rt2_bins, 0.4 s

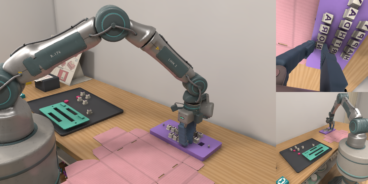R 629 -289 795, -1 -1 -100, 99 15 -1, 22. Base. Camera -66 -869 1371, 55 74 -38, 81 -59 2

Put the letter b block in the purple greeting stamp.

0 129 128 131 128 128 128 193 128 128 128
